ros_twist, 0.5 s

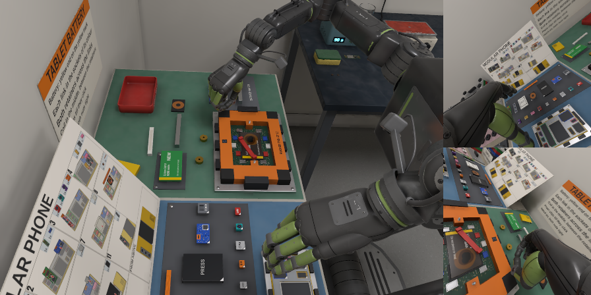R 504 -212 72, 7 6 -100, 79 61 9, 0, tips 17 40 107, 20 52 107, 7 43 72, -10 40 64, -21 39 58. L 409 295 247, 0 0 -100, -100 0 0, 96, tips 15 12 123, 21 -106 124, 4 -106 125, -13 -107 122, -28 -104 102. Base. Camera 577 536 710, -7 -68 -73, -100 3 7

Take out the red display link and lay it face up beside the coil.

right_twist: {linear: {x: -0.101, y: 0.143, z: -0.014}, angular: {x: -0.07, y: 0.12, z: -0.34}}
right_gripper: {position: 0.007}
right_thumb: {thumb_x: -0.001, thumb_y: -0.017, thumb_z: 0.002}
right_index: {index_x: -0.003, index_y: 0.018, index_z: 0.002}
right_middle: {middle_x: 0.000, middle_y: 0.000, middle_z: 0.006}
right_ring: {ring_x: 0.000, ring_y: 0.001, ring_z: 0.005}
right_little: {little_x: -0.002, little_y: 0.001, little_z: 0.003}
left_twist: {linear: {x: 0.000, y: 0.001, z: 0.000}, angular: {x: 0.00, y: 0.00, z: 0.00}}
left_gripper: {position: 0.096}
left_thumb: {thumb_x: 0.000, thumb_y: 0.000, thumb_z: 0.000}
left_index: {index_x: 0.000, index_y: 0.000, index_z: 0.000}
left_middle: {middle_x: 0.000, middle_y: 0.000, middle_z: 0.000}
left_ring: {ring_x: 0.000, ring_y: 0.000, ring_z: 0.000}
left_little: {little_x: 0.000, little_y: 0.000, little_z: 0.000}
cmd_vel: {linear: {x: 0.000, y: 0.000}, angular: {z: 0.000}}
